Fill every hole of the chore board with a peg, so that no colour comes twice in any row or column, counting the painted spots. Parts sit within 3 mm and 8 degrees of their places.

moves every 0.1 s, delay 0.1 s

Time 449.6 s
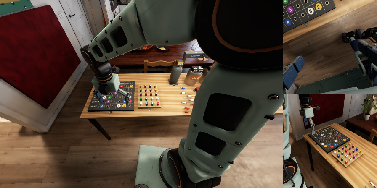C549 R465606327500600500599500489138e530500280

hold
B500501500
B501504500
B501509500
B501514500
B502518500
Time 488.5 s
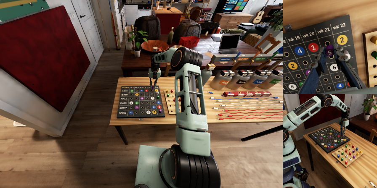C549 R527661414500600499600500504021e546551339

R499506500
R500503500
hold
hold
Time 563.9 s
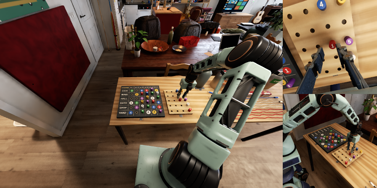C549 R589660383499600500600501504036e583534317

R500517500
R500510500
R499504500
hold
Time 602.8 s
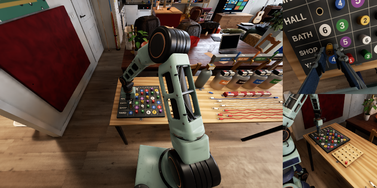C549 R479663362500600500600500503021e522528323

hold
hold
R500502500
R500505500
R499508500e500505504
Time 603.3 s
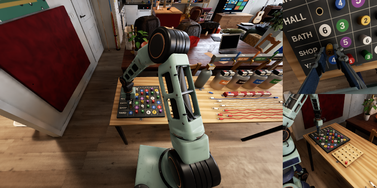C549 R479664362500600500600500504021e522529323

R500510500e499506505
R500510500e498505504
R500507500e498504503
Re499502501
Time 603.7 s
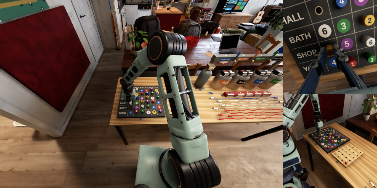C549 R479668362500600499600500504021e521531325

R500502500
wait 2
R500502500500500500515
R500501500
hold
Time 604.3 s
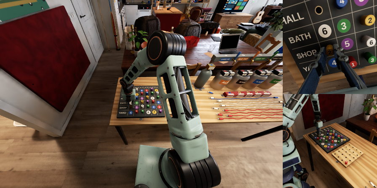C549 R479668362500600500600500504023e521531325

R500498500
R500494500
R501489500
R503481500
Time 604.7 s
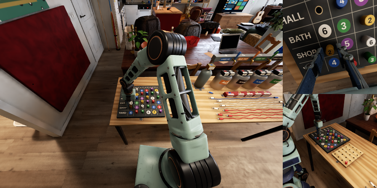C549 R479667362500600500600500504036e521531325

R507474499
R523475499
R540481498
R551489497
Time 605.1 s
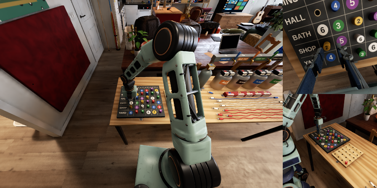C549 R486657362500600500600500504036e530522318

R553496496
R553500497e531492492
R555500497e531493492
R555500497e529494491
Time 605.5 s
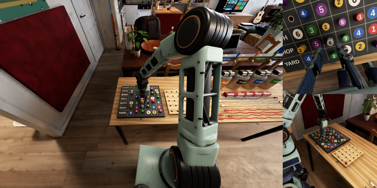C549 R506655361500600500600500504036e540518315

R553500496e527495491
R554500496
R555500497
R554501497
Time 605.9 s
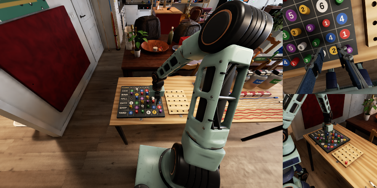C549 R530655360500600500600500504036e553516311

R555500497
R555500496
R554500496
R555500496
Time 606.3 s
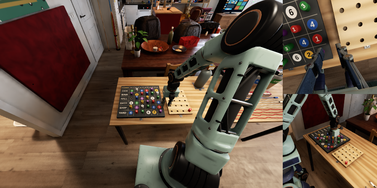C549 R557655359500600500600500504036e567516306

R555500497
R555500497e528507489
R554500497
R554502496
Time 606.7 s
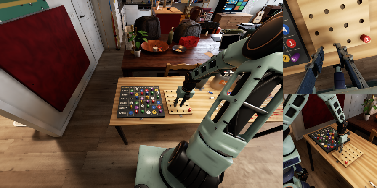C549 R578655358500600500600500504036e576518302

R550505496
R542512497
R531520498
R517524499
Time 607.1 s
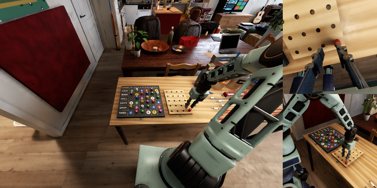C549 R600657357499600500600501504036e587523300

R505523500
R500517500
R500511500
hold
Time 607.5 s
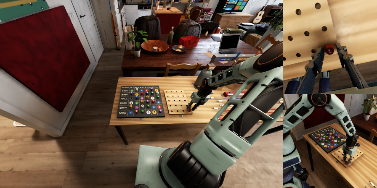C549 R604667356500600500600500504036e592529304

hold
hold
R499500500500500500476
hold
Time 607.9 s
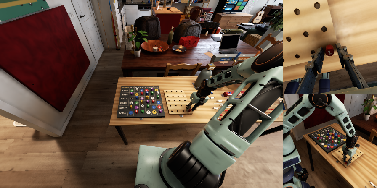C549 R604668356500600500600500504036e591529304

hold
hold
hold
hold
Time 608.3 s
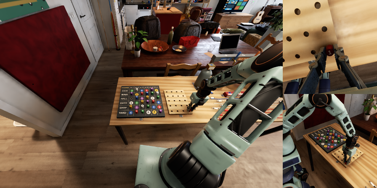C549 R604668356500600500600500504021e591529304

R501498500
R501493500
R499485501
R497476501
R487472503
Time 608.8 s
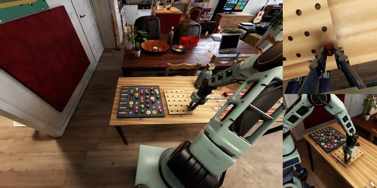C549 R604663357500600500600500504021e589525301

R472473507
R458480511e479486501
R451490513
R449497514
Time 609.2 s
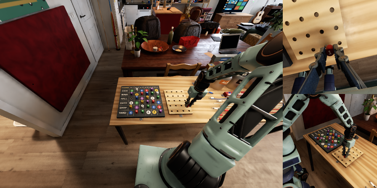C549 R593654359500600500600500504021e583520300

R447500515
R446500514
R447500514
R448500514
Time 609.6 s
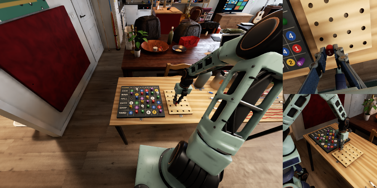C549 R567653365501600500600499504021e569518308

R447501514
R447500514
R448500514e479505514
R448500514e479507514
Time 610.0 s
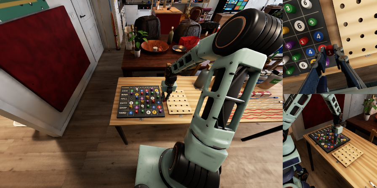C549 R543653371500600499600500504021e558520314

R447501514e477508515
R446500514
R448500514
R448500514
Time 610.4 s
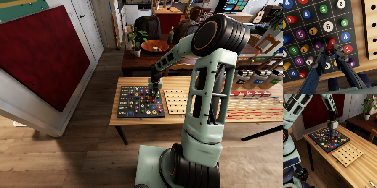C549 R520653377500600499600500504021e547524321

R447500514
R447500514
R448501513
R452504512501500500500
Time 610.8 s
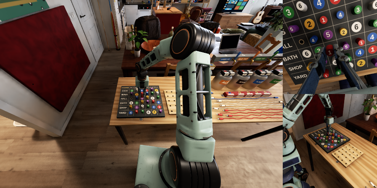C549 R500653382500600499600500504021e537528325

R456509512e476521513
R467515509
R480519506
R489518503
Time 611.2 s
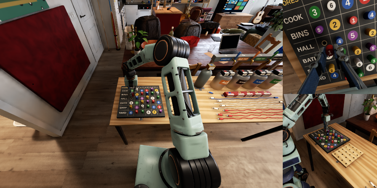C549 R480658386500600499600500503021e525539332

R496513501
R499507500
hold
hold
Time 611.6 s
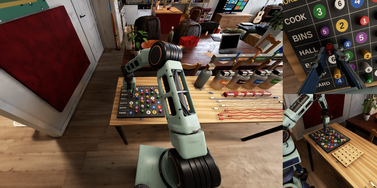C549 R478662387500600500600500504021e524541333

hold
R500503500
R499506499
R499508499
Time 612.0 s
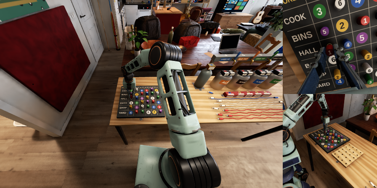C549 R478664387500600500600500504021e523542333

R500510499
R500509500
R500507500
hold
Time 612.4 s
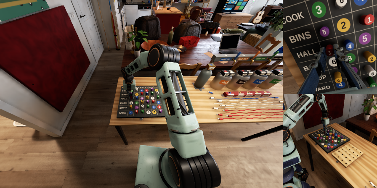C549 R477668387500600500600500503021e523544334

hold
R500501500
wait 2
R501500500
R501499501
hold
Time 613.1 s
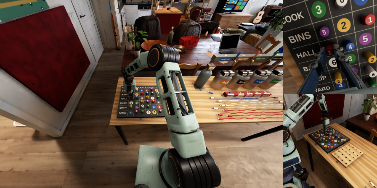C549 R478668387500600500600500504021e523544334

R500500500
R500501500
hold
hold
hold
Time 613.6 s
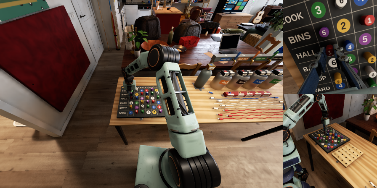C549 R478668387500600500600500504021e523544334

R500500500500500500515
R500499500
hold
R500498500
R500495500
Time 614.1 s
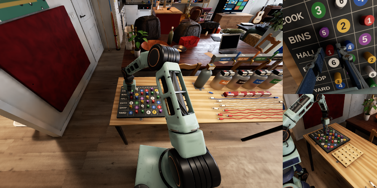C549 R478667387500600500600500504036e523544334

R500490500
R500482500
R500473499
R504464495
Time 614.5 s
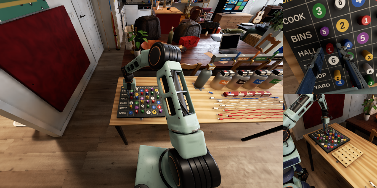C549 R478661387500600500600500503036e524539332

R509458491
R515456484
R520459479
R523462476e521468472
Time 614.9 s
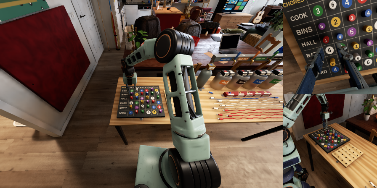C549 R483643382500600501600500504036e530525322

R525464473
R527466471
R527468470
R528470471
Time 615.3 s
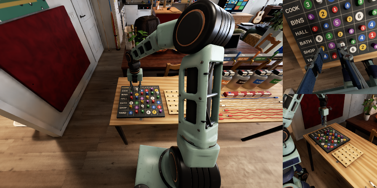C549 R493630371500600501600500504036e537514310

R527473472
R524477474
R521481477499500500500
R517486483
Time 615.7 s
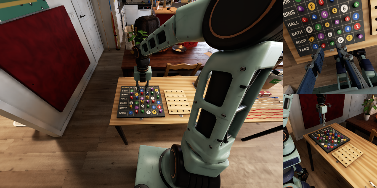C549 R506617358500600501600500504036e542503289

R513489487
R508493491
R505496495
R503498498
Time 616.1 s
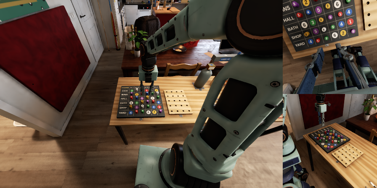C549 R511612353500600501600500504036e542500282

hold
hold
hold
hold
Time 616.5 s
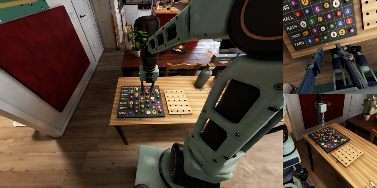C549 R511612352500600500600500504036e542500282

hold
hold
hold
hold
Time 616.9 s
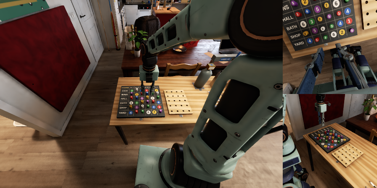C549 R511612352500600500600500504036e542500282

hold
hold
hold
hold
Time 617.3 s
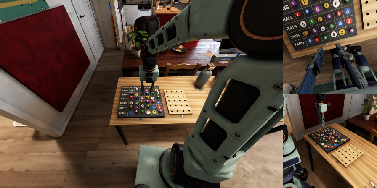C549 R511612352500600500600500504036e542500282

done
